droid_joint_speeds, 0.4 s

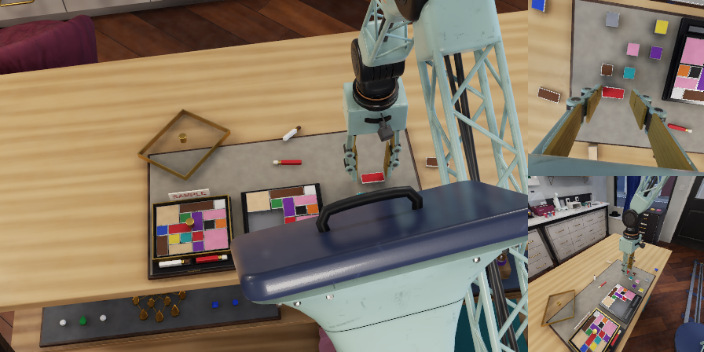R joints -7 45 109 2 26 5, 761 89 866, -1 1 -100, 1 100 1, 62. Torso joints 155. Base. Camera -290 300 2301, 60 1 -80, -9 -99 -8

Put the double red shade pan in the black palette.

[0.02, 0.03, -0.01, 0.00, -0.02, -0.02, 0.65, 0.000, 0.000, 0.000, 0.000]
